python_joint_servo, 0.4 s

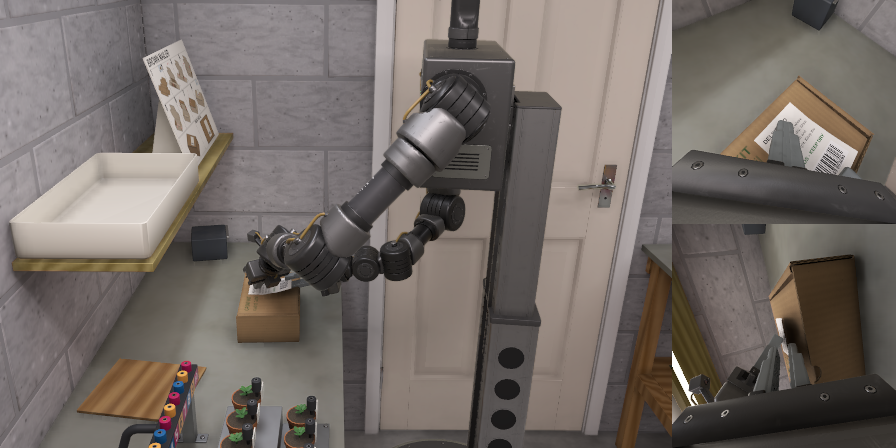R joints -5 -3 -57 81 57 -8 92, 446 -28 100, 95 -1 -30, -30 -5 -95, 13. L joints 41 19 -80 83 -20 -31 58, 533 -12 93, 43 -52 -73, -77 -64 0, 0. Torso joints 938. Camera 141 1475 871, 11 -92 -37, -99 -13 1
right.servo_j([-0.085, -0.044, -0.993, 1.411, 0.988, -0.139, 1.609])
right.gripper.move(0.013)
left.servo_j([0.719, 0.334, -1.392, 1.444, -0.352, -0.548, 1.019])
left.gripper.move(0.000)
torso.move(0.938)

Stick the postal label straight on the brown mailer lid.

right.servo_j([-0.170, 0.065, -1.038, 1.642, 1.047, -0.176, 1.521])
right.gripper.move(0.040)
left.servo_j([0.692, 0.351, -1.403, 1.537, -0.348, -0.632, 1.032])
left.gripper.move(0.001)
